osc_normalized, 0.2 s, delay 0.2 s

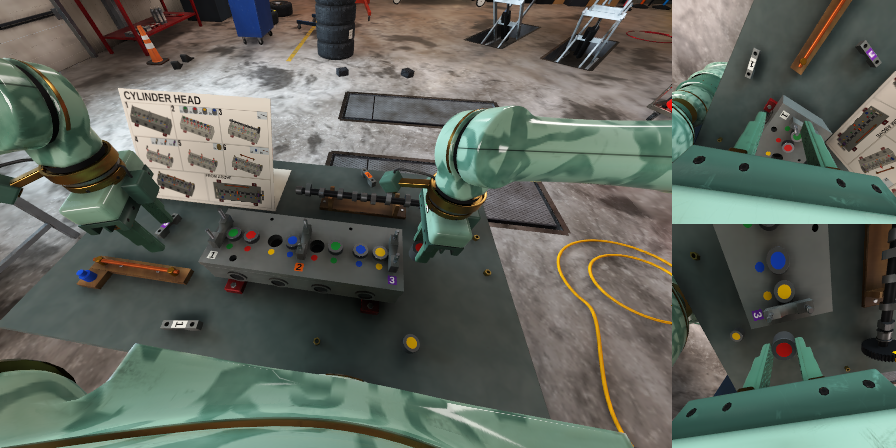R 364 -113 176, 0 0 -100, 100 0 0, 32. L 303 340 217, 0 0 -100, 94 34 0, 50. Base. Camera 134 11 529, 59 9 -80, 15 -99 0

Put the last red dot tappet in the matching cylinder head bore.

[0.023, 0.272, 0.019, 0.000, 0.000, 0.000, 1.00, 0.000, 0.000, 0.000, 0.000, 0.000, 0.000, 0.10, 0.000, 0.000, 0.000]
